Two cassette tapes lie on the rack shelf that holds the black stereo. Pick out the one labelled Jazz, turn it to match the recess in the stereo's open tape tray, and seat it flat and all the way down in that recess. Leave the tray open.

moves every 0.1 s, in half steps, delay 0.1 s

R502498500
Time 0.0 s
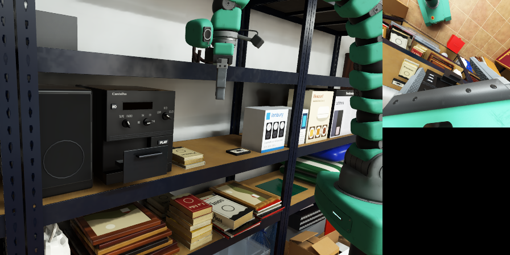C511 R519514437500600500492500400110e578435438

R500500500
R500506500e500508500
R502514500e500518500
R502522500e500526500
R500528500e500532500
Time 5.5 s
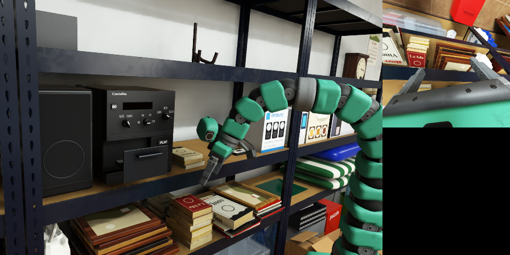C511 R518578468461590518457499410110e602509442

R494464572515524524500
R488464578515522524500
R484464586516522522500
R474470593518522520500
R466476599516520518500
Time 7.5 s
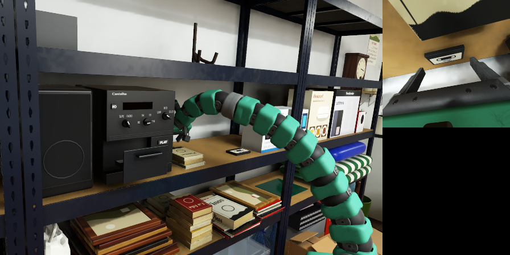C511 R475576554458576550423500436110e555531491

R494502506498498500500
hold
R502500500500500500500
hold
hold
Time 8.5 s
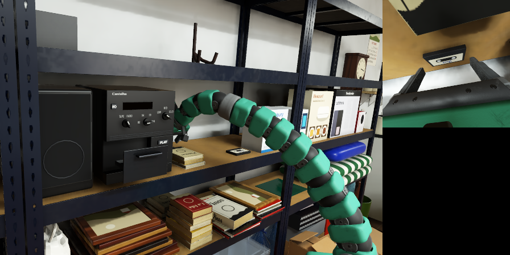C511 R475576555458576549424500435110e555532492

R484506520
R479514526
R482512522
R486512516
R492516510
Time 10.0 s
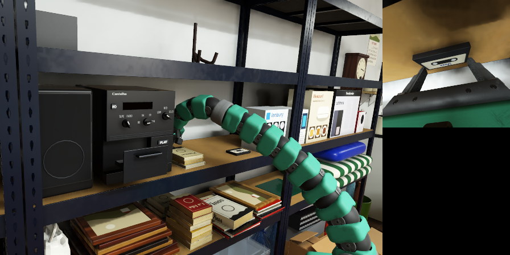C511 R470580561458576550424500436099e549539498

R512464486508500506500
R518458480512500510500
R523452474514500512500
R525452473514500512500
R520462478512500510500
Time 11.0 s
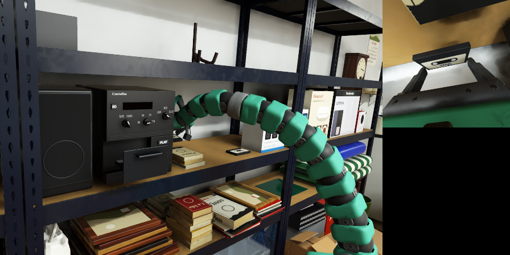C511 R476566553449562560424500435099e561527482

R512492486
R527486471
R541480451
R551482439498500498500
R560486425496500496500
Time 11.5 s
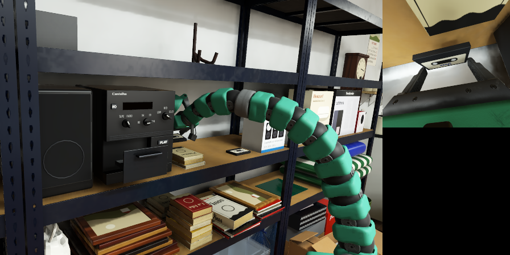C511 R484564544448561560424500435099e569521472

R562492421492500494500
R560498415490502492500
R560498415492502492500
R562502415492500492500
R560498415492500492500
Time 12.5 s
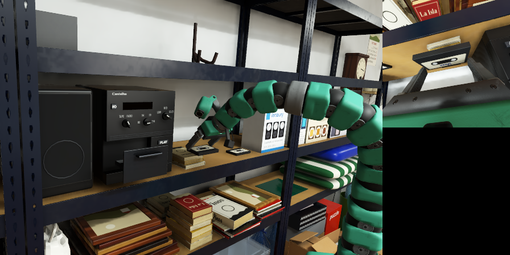C511 R511564496455572552424500435099e595513435

R478506404494500494500
R464506411496500496500
R458504423496500498500
R465506445
R475500463496498500500
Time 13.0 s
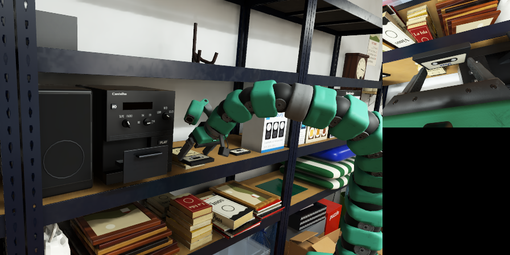C511 R502566474458575551424501436099e588517424

R486500482
R496500494
hold
hold
hold
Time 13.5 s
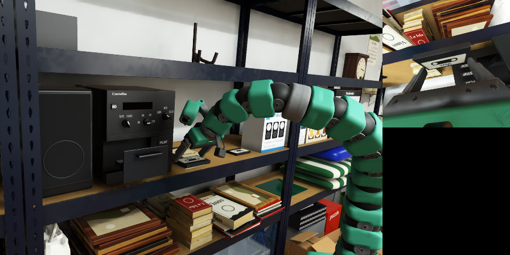C511 R501566472458576549424500435099e587517424

R500490500e498498494
R500476500e498484494
R500462500e500466498
R502450500e500456500
R502442500e500452502
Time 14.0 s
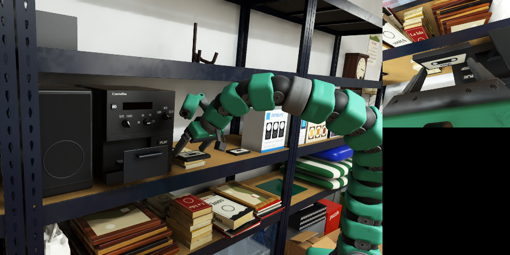C511 R500560472458576549424500435099e587514423

R500448500e500456502
R498456500e500460500
R500458500e500460498
R502454500e502458500
R500456500e500460500
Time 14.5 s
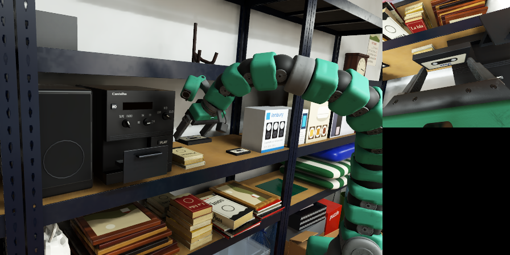C511 R501546472458576549424500435099e587499423

R500458500e500460500
R500462500e500462498
R502474500e500470496
Re500486496
hold
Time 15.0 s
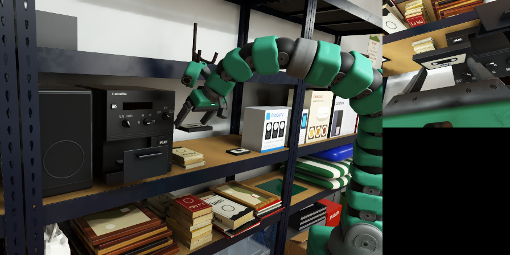C511 R500539472458576549424500435099e587491423

hold
hold
hold
R484498488
R463502473
R439506461
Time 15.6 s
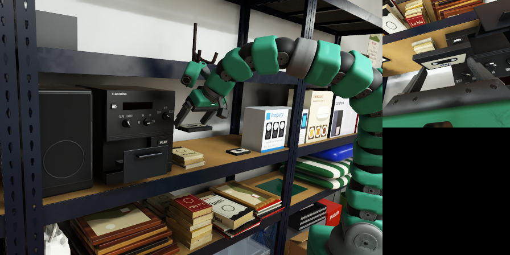C511 R498539470458576549424500435099e583492422

R425506452
R417508444500498502500
R417510446
R429510452
R437506461
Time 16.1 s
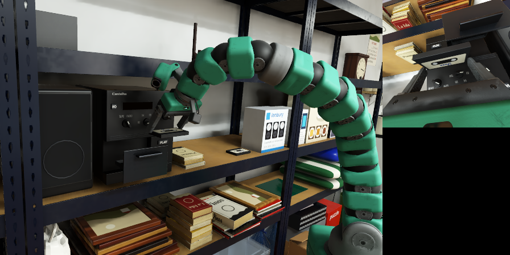C511 R478542456459576550424501435099e563501425

R445504465
R453504469e446528515
R463502475e456520503
R478502486e474514499
hold
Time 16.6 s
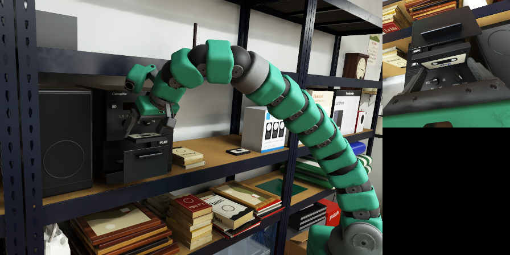C511 R465544448458576549424500435099e550508428

hold
R502494500
hold
R494498506
R488500516
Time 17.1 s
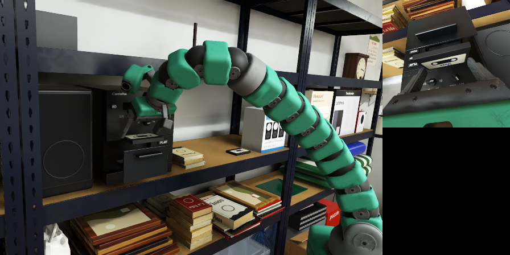C511 R464544448458576549424500435099e550508428

R486508518
R490516514
R494524508
R500532502
R502536498
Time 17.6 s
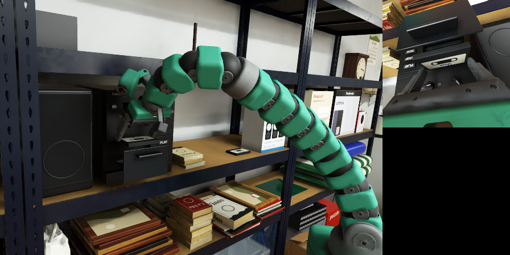C511 R461548451458576549424500435099e547510430

R504538498
R502534498
R504528496
R502520496
R504514498
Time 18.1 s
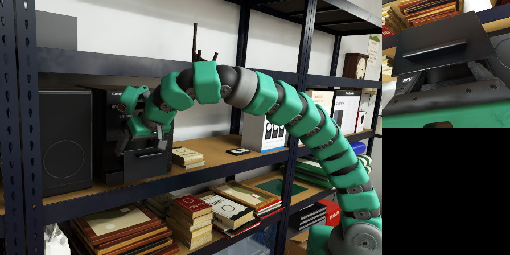C511 R461558451458576549424500435099e549511426

R502512502
R502508500
R502504498
hold
hold
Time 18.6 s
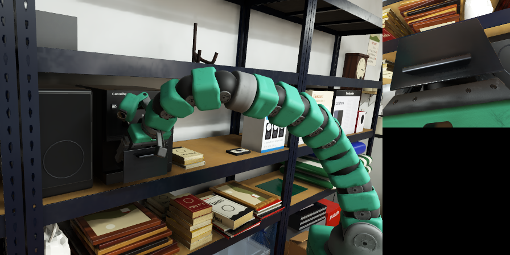C511 R462562451457576549424500435099e550512425

R500496500
hold
hold
R500496500
hold
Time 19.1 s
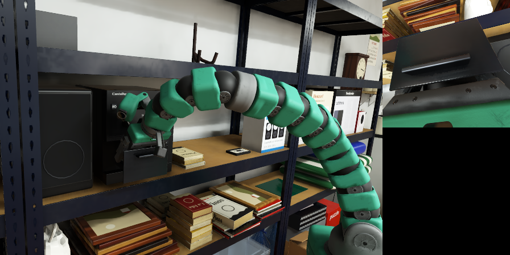C511 R462562451458576549424500435099e550512425

hold
hold
R502496500500502500511
hold
R500498500500500500500
hold
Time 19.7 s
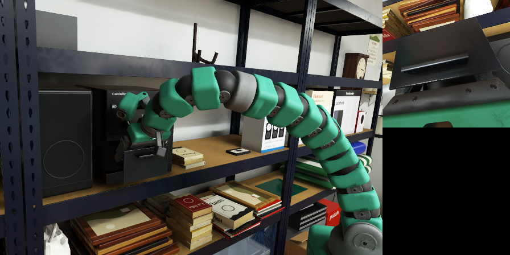C511 R461562451458576550424500435104e549513425

R504492498
R510476490
R516462482
R522450478
R527442475
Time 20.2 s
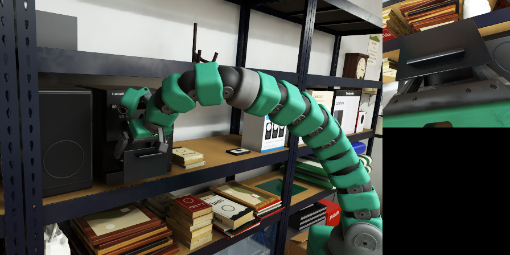C511 R463558449458576550424500435110e551511425

R529438473
R537440473
R553444475
R567450475
R578460482
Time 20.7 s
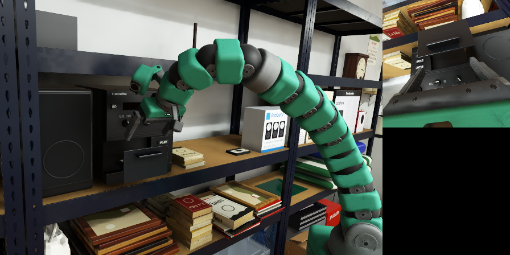C511 R472543442457576549424500435110e559503421

R584462484
R586466486
R580472488
R562476491
R540486495
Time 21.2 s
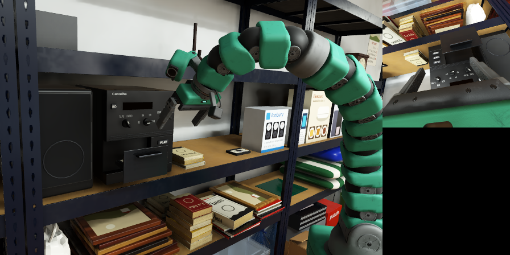C511 R494534438457576549424499435110e582493411

R518490496
R506496498
hold
R502498500
hold
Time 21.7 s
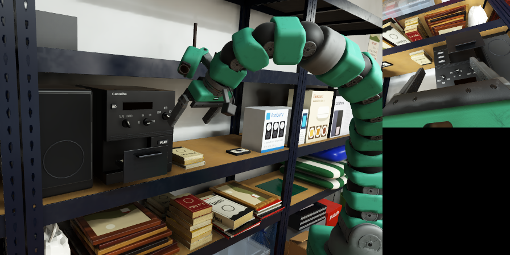C511 R499532437458576550424500435110e587492410

hold
R502498500
hold
hold
hold
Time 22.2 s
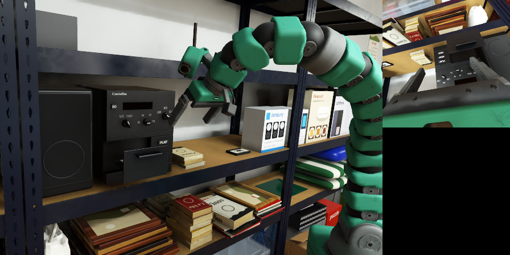C511 R499532437458576550424500435110e587492409

hold
hold
hold
hold
hold
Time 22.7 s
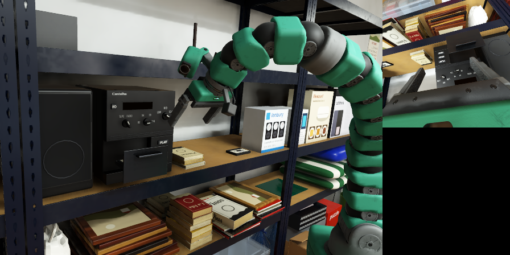C511 R499532437458576550424500435110e587492410

done
